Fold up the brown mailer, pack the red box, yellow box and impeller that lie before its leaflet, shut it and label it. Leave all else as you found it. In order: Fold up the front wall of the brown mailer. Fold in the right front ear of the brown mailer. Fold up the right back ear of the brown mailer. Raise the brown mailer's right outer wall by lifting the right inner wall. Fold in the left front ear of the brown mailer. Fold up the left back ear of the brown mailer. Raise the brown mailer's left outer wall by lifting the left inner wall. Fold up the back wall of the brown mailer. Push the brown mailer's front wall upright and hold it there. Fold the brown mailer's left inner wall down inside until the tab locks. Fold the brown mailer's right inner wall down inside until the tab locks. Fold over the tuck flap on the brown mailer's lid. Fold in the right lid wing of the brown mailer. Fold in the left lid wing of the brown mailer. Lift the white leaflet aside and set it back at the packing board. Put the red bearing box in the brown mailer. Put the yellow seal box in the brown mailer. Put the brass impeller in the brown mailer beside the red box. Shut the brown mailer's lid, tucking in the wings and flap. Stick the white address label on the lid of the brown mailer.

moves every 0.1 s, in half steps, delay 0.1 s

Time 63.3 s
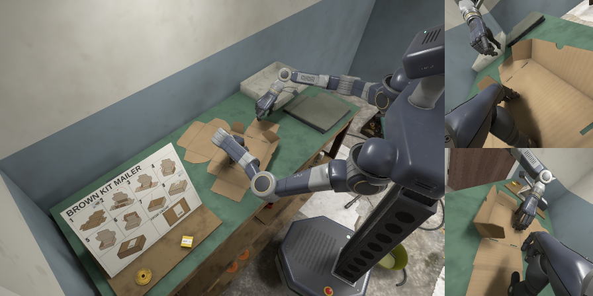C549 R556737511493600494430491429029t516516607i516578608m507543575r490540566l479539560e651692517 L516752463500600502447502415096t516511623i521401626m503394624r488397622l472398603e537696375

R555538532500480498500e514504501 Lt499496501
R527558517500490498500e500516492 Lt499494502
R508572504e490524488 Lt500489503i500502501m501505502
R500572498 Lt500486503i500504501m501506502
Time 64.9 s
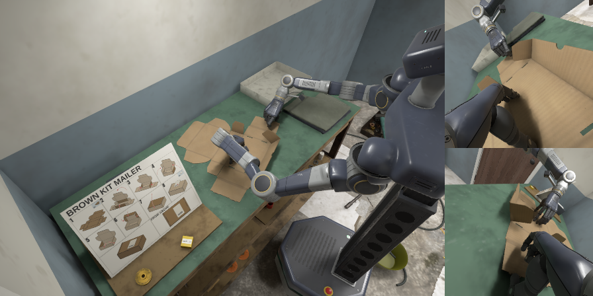C549 R565750514494600494440492420032t515514608i516578608m507543575r490540566l479539560e652697516 L516752463501600502447502415096t516511623i521401626m503395624r488397622l472398603e537696375

R483462465
R480464459
R476468451t501506497
R480476455 Lt500492502i500502500m501503501
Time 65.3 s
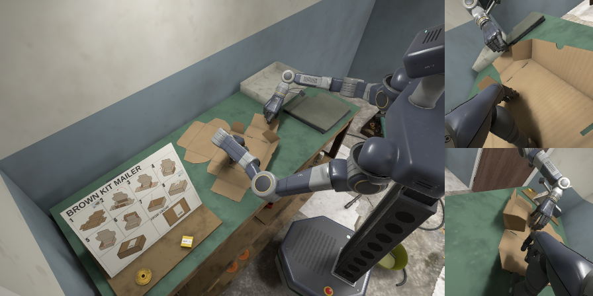C549 R563741510495600494440492421029t516516607i516578608m507543575r490540566l479539560e651694517 L516752463500600503447502415096t515511623i521398626m503395624r488397622l472398603e537696375

R498492496494498502500 Lt500486503i500505501m501505501
R517500535492498504500e512498502 Lt500483504i500507502m501507502
R517498533t500497501 Lt500486503i500504501m501506502
Rt500496502 Lt500491502i500502501
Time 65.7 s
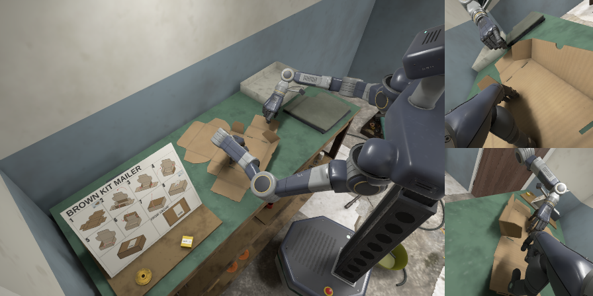C549 R563739511493599491441488420024t517521605i516578608m507543575r490540566l479539560e652693517 L516752462500600502447502415096t515509624i521400626m504393624r488397622l472398603e537696375

R500500500t499496502 Lt500494502i500501500m500505502
Lt500495502i500499500
R500506504498502502500 Lt500496501i500498499
R511532522494500504500
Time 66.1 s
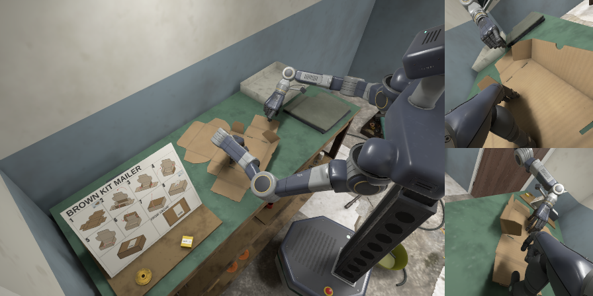C549 R564739511493599490441488420029t516517607i516578608m507543575r490540566l479539560e653694517 L516752462500600502447502415096t515509624i521401626m503394624r488397622l472398603e537696375

R519558537492500506500 Lm501504501
R513568527488500510500 Lt500494502i500499500
R504562506488500510500
R496538492492500508500 Lt500495501i501498499
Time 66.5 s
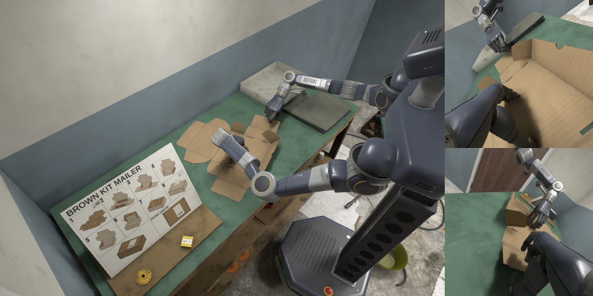C549 R566751516487598482442478422029t516517607i516578608m507543575r490540566l479539560e652701513 L516752463500600502447502415096t515510624i520401626m503395624r488397622l472398603e537696375

R491512484496500504500 Lt500493502i501500500m501504502
R483500469e496502498 Lt500494502i500499500
R480492459e498500500 Lt499496501i500498499
R483468465504500496500 Li500498499m501503501
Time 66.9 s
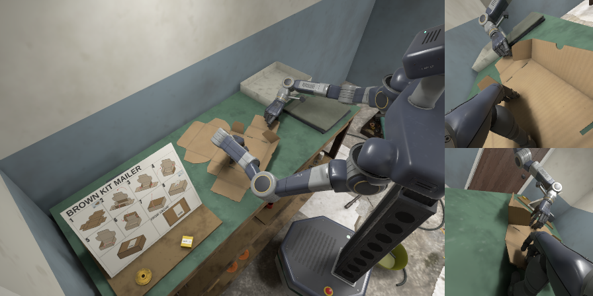C549 R564754511484597479442474423029t516517607i516578608m507543575r490540566l479539560e652702512 L516752462500600502447502415096t516509624i521401626m503394624r488397622l472398603e537696375

R489442478506500494500 Lt499497501
R489432476508500494500 Li500498500
R485434469508500494500 Lt500497501
R479440461506500496500e489470516
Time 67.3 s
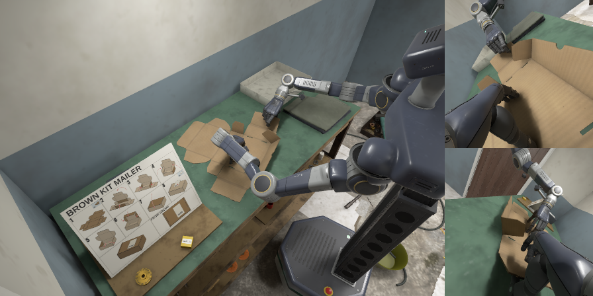C549 R561742506488598484441480421029t516516607i516578608m507543575r490540566l479539560e652698515 L516752463500600502447502415096t515510624i521399626m503394624r488397622l472398603e537696375

R476446457506500496500 Lt500495501i500501500
R476452451506500494500t500500499 Lt500494502m501504502
R474456445506500494500
R470464441506500496500 Lt500495501
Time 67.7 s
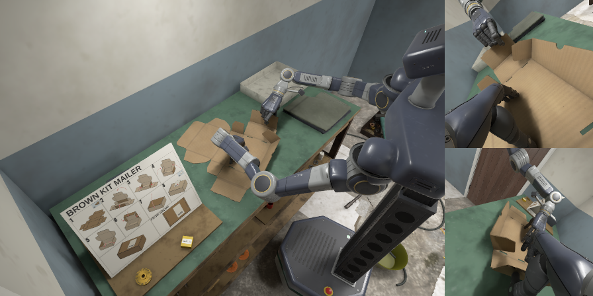C549 R556731497492599489441487421029t516516607i516578608m507543575r490540566l479539560e648692517 L516752463500600502447502415096t515510624i521399625m503394624r488397622l472398603e537696375

R468472439504500496500e464478503 Lt500496501i500500501
R468482437502500498500e462480501
R468492437502500498500 Lt500497501m500503501
R468502437 Li500499500
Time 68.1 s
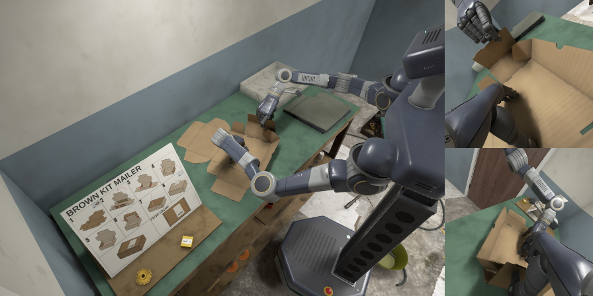C549 R550725483494600492440490420029t516516607i516578608m507543575r490540566l479539560e639688517 L516752463500600502447502415096t515510623i521399626m503394624r488397622l472398603e537696375

R468508437
R468516437
R472522443e467504485 Lm501503502
R483516467 Lt500498501
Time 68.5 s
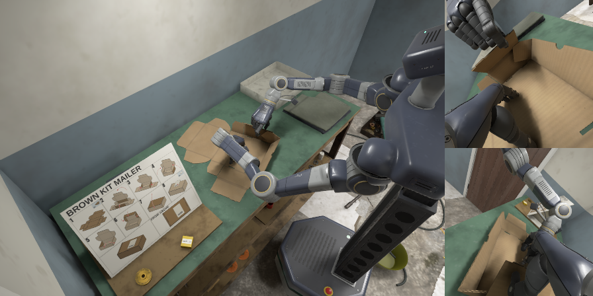C549 R543728470495600493440491420029t516516607i516578608m507543575r490540566l479539560e631689514 L516752462500600502447502415096t515510624i521399626m503394624r488397622l472398603e537696375

R494500492
R500470502
R502442504 Lt500497501
R504432504
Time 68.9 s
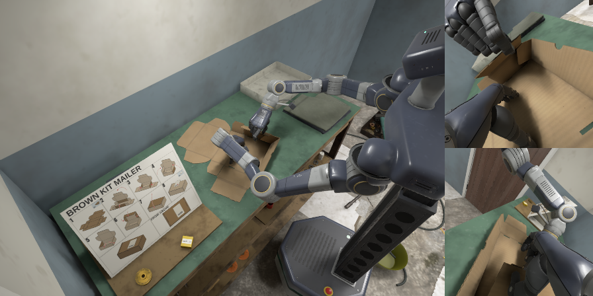C549 R541724467495600493440491420029t516517607i516578608m507543575r490540566l479539560e630686514 L516752463500600502447502415096t516510624i521398626m503394624r488397622l472398603e537696375

R502438504e494464510
R500464502
Lt500498501
R500500500
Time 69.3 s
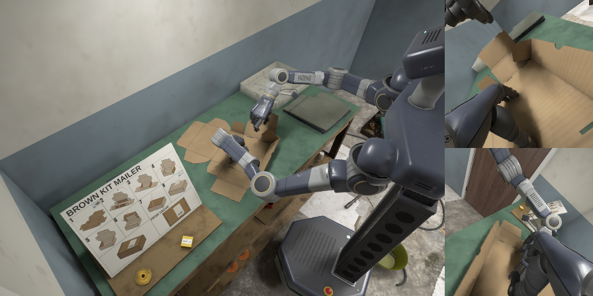C549 R542714468494600493440491420029t516517607i516578608m507543575r490540566l479539560e629681516 L516752462500600502447502415096t515510624i521398626m503394624r488397622l472398603e537696375

hold
Lt500495501i500501500
R500502506502504498500 L502518488r500499500
R501502532504516496500 L505492468t500497501i500499500
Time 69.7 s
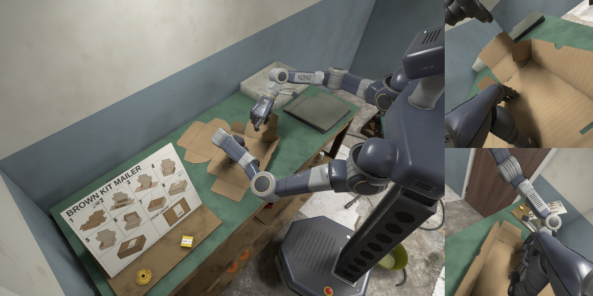C549 R542714469495600493439492421029t516517607i516578608m507543575r490540566l479539560e630681516 L516752462500600502447502415096t515509624i521398625m503393624r488397622l472398603e537696375

R502502558506530494500 L508464450496500500500t500501500i500497499m501502501r500497500l500499499
R502502562506536494500 L506442446500494500500t500505499i500496499m500499501r500497500l500498499
R504504550506536496500 L506436450502488500500m500497500l500499500
R501512532506536496500 L506444456502480498500t500503499r500499500e498494442
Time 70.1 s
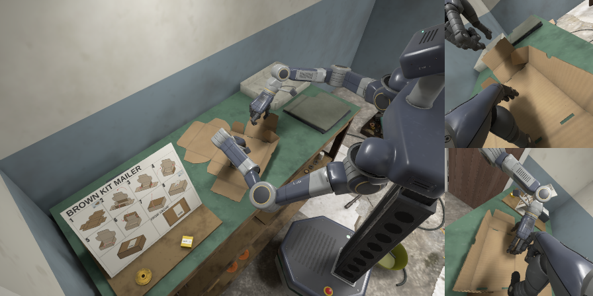C549 R542715481498600498422497438029t516517607i516578608m507543575r490540566l479539560e635679519 L516742452500600501451501413096t515511623i521395624m504394626r487394622l472396602e536696362

R497522516504536496500e508494504 L505452462504472498500l501500500
R494530498502536498500e506498502 L503456464504466498500l500499499
R495534482500536500500e502502500 L505458464504464496500
R495536472500536500500 L505458466506464498500
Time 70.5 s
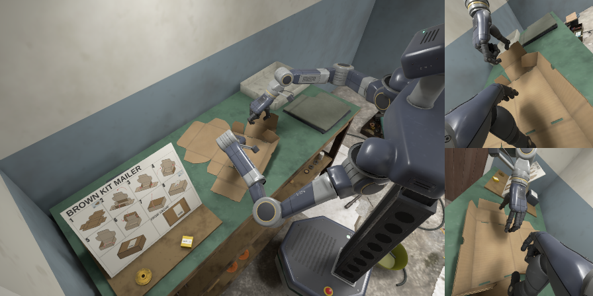C549 R541721482500600500408500462029t516517607i516578608m507543575r490540566l479539560e637679520 L517732444501600505473505404096t515512623i521394624m504393625r487393622l473398603e538697348

R495536470500538500500 L507462466506466498500
R493536470500538500500 L511470464506466498500
R495532476500534500500 L515478465506466500500
R497518486500520502500 L523488467506466500500
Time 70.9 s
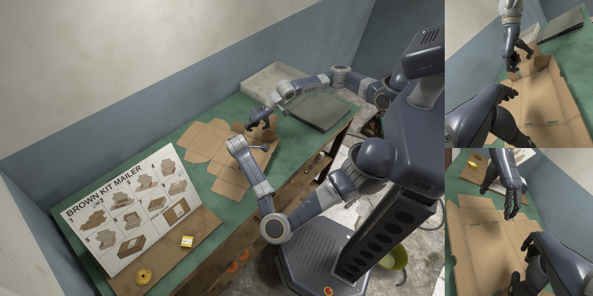C549 R539729476500600500401500488029t516517607i516578608m507543575r490540566l479539560e634681518 L519725437499600510499510400096t515512623i521394624m504393625r487393622l473399604e544700337

L529496469506466500500
L533502469506466502500
L535506467506466502500e555536464
L535508467508466502500e563538470
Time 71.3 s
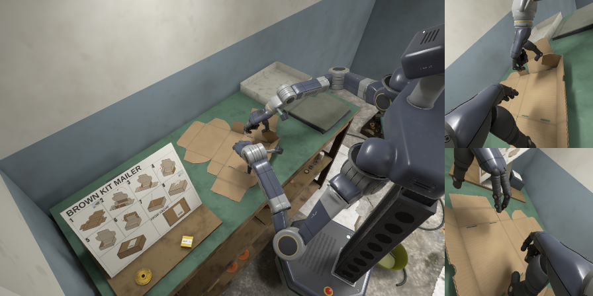C549 R539730475499600500400499491029t516517607i516578608m507543575r490540566l479539560e633682517 L525725430495599514525515404096t515512623i521394624m504393625r487393622l473399604e555708329

L535510467508466502500e571544479
L537508467506466502500e574546489
L537508469506466502500e580544495
L535508469506466502500
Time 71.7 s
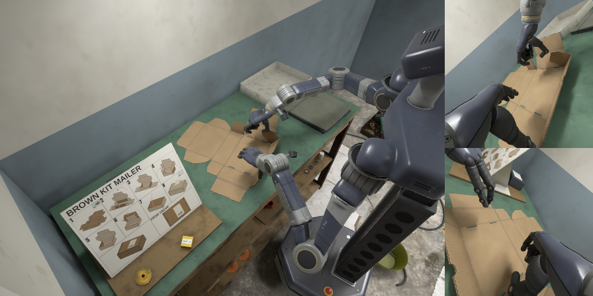C549 R539730475499600500400499491029t516517607i516578608m507543575r490540566l479539560e633682517 L532727423489598518549521415096t515512623i521394624m504393625r487393622l473399604e572718325

L531506471506470502500
R502500498 L521502483504482502500
R502500498
hold
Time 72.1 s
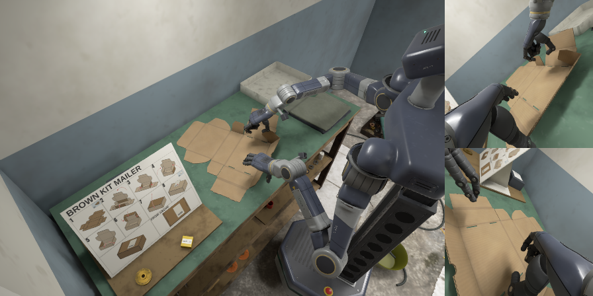C549 R539730475499600500400499491029t516517607i516578608m507543575r490540566l479539560e633682517 L537728419485597520560525424096t515512623i521394624m504393625r487393622l473399604e584723325

hold
hold
hold
R506498498
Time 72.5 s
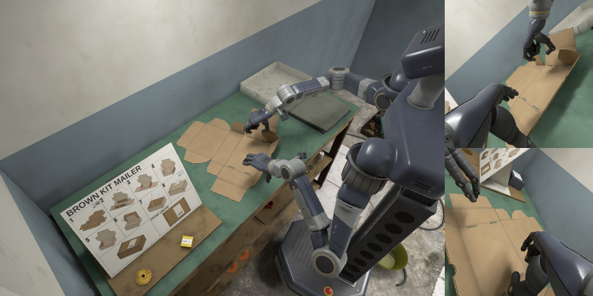C549 R539730475499600500400499491029t516517607i516578608m507543575r490540566l479539560e633682517 L536728419485597519560524424096t515512623i521394624m504393625r487393622l473399604e584722325

hold
R504498500
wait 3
Rt500498502i499503501m500500501
Rt501489509i499516505m499506512r500501505l500499502
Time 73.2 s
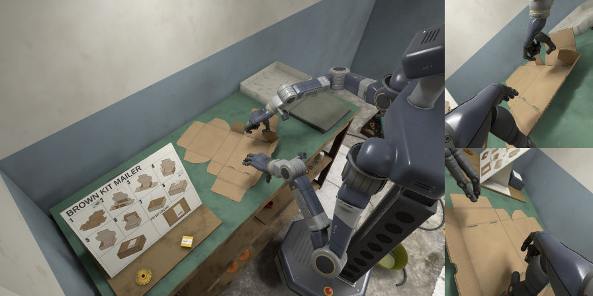C549 R539729475499600500400499491029t516516607i516578608m507543575r490540566l479539560e634682517 L536728419485597519560524424096t515512623i521394624m504393625r487393622l473399604e584722325

Rt502473513i501535505m497530536r498512531l500500518
Rt500460505i504544498m497560538r495549548l496523542
Rt498458491i506532495m499573522r497578536l492566537
Ri504517494m500561499r497579507l489584505
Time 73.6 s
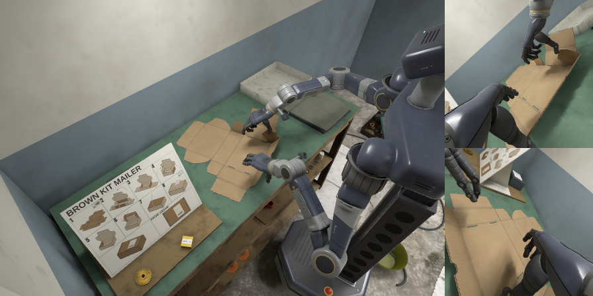C549 R539729475499600500400499491096t516477616i519622610m503597617r486582615l475560602e634682517 L536728419485597519560524424096t515512623i521394624m504393625r487393622l473399604e584722325

Ri502507497r502548490l491562484
Rr502519491l498528480
Rr502506496
Rt500500499 Lm500502500
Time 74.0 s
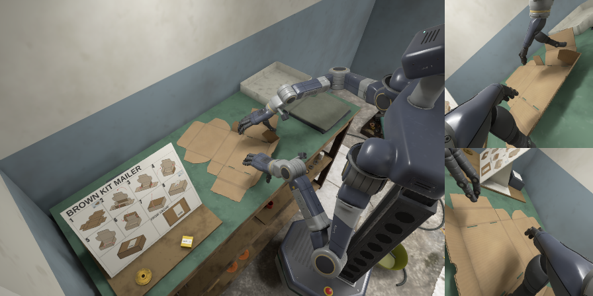C549 R539729475499600500400499491096t515464607i521629607m504630609r488630605l468624584e634682517 L536728419485597519560524424096t515512623i521394624m504393625r487393622l473399604e584722325

Rr500501499l501501499 Li498500500m500519498r500511501l499499500
Li496500500m500548484r500542494l501521506
Li495500499m502558459r502564467l505552495
Lm502541453r503552448l507561468
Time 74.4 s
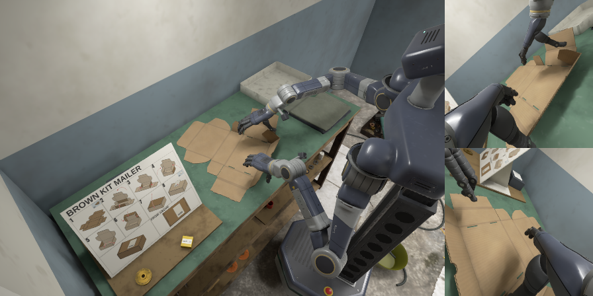C549 R539729475499600500400499491096t515464606i521629607m504630608r488631604l469625584e634682517 L536728419485597519560524424080t515512623i517395624m504440609r488436614l474422610e584722325

Lr502524453l504539453
Ll501513462
Lm500501496l500500483
Lr500500498
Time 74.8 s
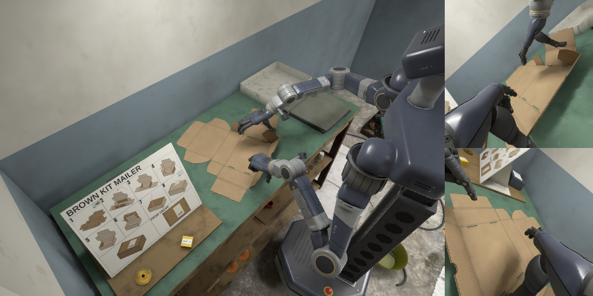C549 R539729475499600500400499491096t515464606i521629607m504630608r488631604l469625583e634682517 L536728419485597519560524424072t515512623i515394623m506456576r490460568l478462562e584722325

Lr500500498
Ll501499499
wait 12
R502508500t500502503i500498502m500498502r500497502l501498503 L500500500t500493502i500506502
R500516502t500509509i500490509m500489509r500489509l502491510 L498500502t500484501i500512502
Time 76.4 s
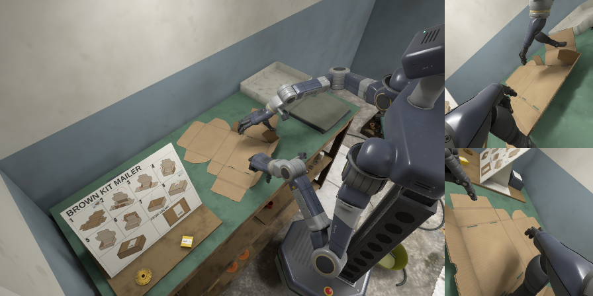C549 R539730475499600500400499491096t515464606i521629607m504630608r488631604l469625584e634682517 L536728419485597519560524424072t515512623i515395623m506457575r490460566l479461560e584722325

R500520502t500512510i500488510m500488510r500488510l502490511 Lt500485501
R502520498t500511508i500487510m500488509r500489509l502489510
R502520498t500508505i500486509m500488508r500488508l501489509 Li500505500
R502520500i500493504m500495503r500490507l500495504 Lt500496500i500507500m500500499l500500499
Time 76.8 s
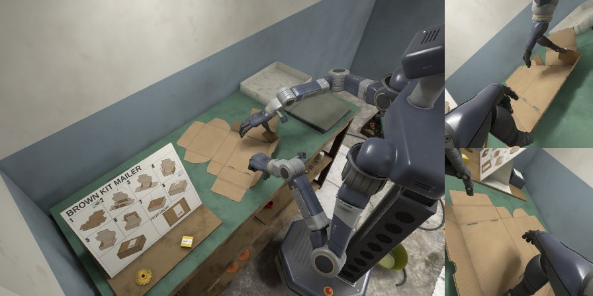C549 R539734475500600500400500490096t515476616i521616618m504617619r488618615l472613596e634685516 L536728420485597519560524424050t515497624i515407625m506457575r490460566l479461560e583723326

R502520500t500503502i500493504m500495503r500495503l500495504e498504498 Lt500501500i500503500
R502520500t500503501m500496502r500496502 Lt500501500
R502524498t500506503
R502530498t500500499i500497501m500498501
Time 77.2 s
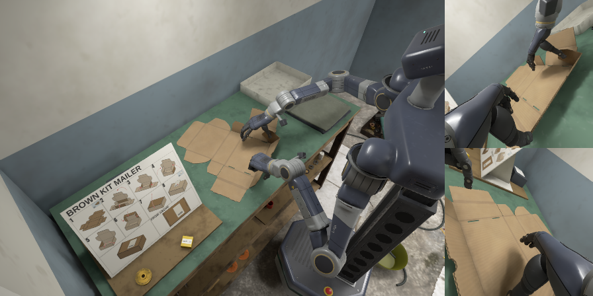C549 R539739476500600500400500491096t515481619i521609623m504610624r488610620l472607601e635687516 L536728420485597519560524424048t515496624i515411625m506457574r490460566l479461559e583723326

R502536500t500505501i500495501m500497501
R502540500t500502502i501500500m500501500
R502538500t500506502i500499500m500499500
R502536500t501502502i500503499m500501500
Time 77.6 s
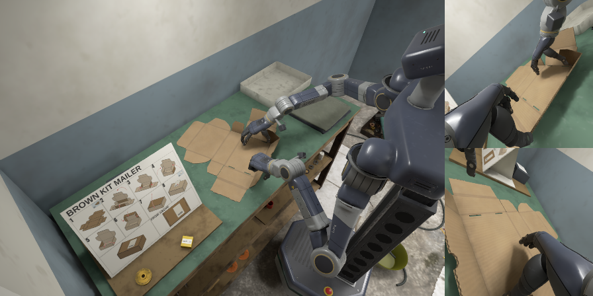C549 R539747476500600500400500491096t515484621i521606624m504608624r488609621l472606601e635692514 L536728420485597519560524424048t515497624i515410625m506457574r490460566l479461559e583723326

R502536498t501501500e498510494
R502532498 L502504500
R504522500500502498500 L498534502
L494566504e515490477
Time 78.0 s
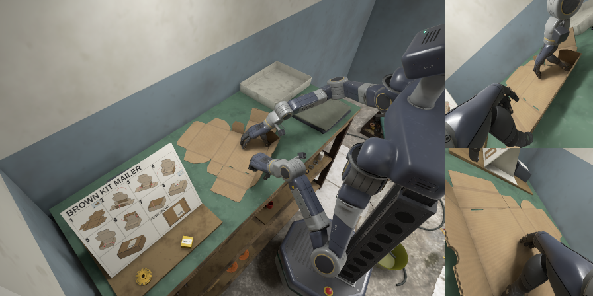C549 R539752476497600500400497491096t515486622i521607623m504607624r488608621l472606601e636693513 L536729420485597520560525424048t515497624i515410625m506457574r490460566l479461559e585723325

R502518500500500494500m500501501 L488578506e495476464
L484574507e479472469
R504518500m500502501 L469546515e468488497
L453516522e461502523
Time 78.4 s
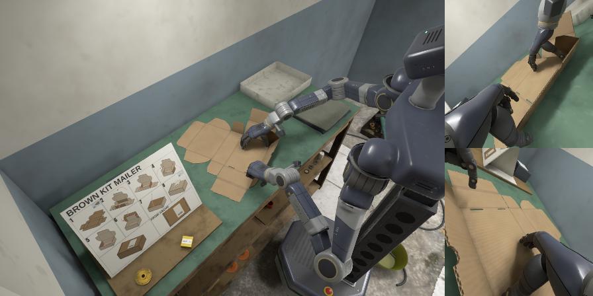C549 R539752476497600500400497491096t515485622i521607623m504607624r488608621l472606601e636693513 L533745421485597519560524424048t515497624i515410625m506457574r490460566l479461559e582718320

Rm500503501 L447496528e463512539
L449488532e462512545
Rt500501501 L459482538
Rm500504501 L470478547t500499500
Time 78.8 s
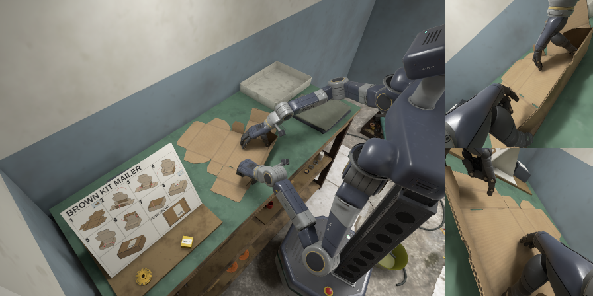C549 R539752476497600500400497491096t515485622i521607623m504607624r488608621l472606601e636693513 L522744427485597519560524424049t515498624i515410625m506457574r490460566l479461559e572720329

L484478553
Rm500505501 L498482558t500498500
L514486557t501497501
Rm500506501 L528490553
